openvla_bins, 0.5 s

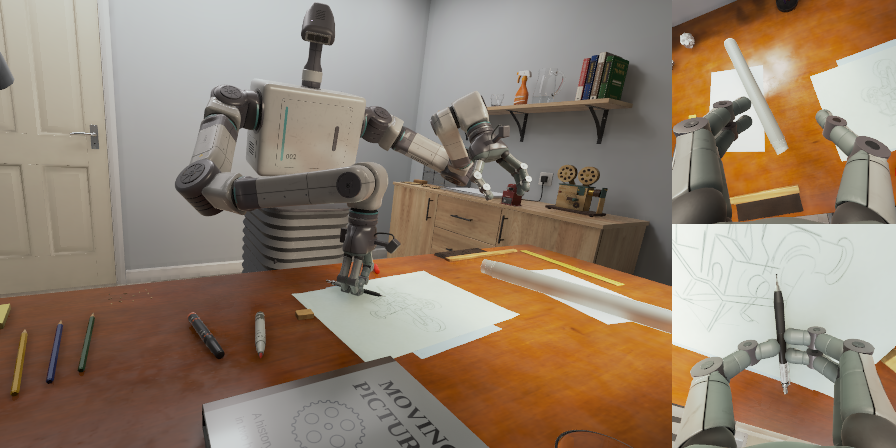R 44 144 745, -7 97 22, -48 16 -86, 4, tips 0 -13 130, 12 8 131, -12 8 131. L 398 -78 823, 23 92 -33, -97 18 -18, 72, tips 0 45 146, 12 -44 146, -12 -44 147. Camera 1062, 7 -97 -22

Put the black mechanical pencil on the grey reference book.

119 90 60 98 96 119 0 128 128 128 128 128 128 128 128 128 128 128 128 128 128 128 144 128 128 128 128 128 128 128 128 128
